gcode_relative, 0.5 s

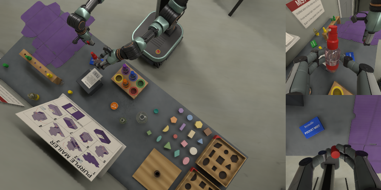R 624 -131 95, 1 4 -100, 2 -100 -4, 11, tips 0 -13 144, 12 14 146, -12 16 146. L 693 44 219, 53 -63 -57, -85 -42 -32, 31, tips 0 22 143, 12 -26 147, -12 -26 147. Base. Camera 838 470 1303, -13 -10 -99, -62 78 0

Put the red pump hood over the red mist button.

T1 G91 G1 X22.0 Y42.2 Z97.6 A8.2 B-2.0 C3.6 S0.1
T2 G91 G1 X0.6 Y-0.7 Z0.9 A0.0 B0.0 C0.0 S15.6
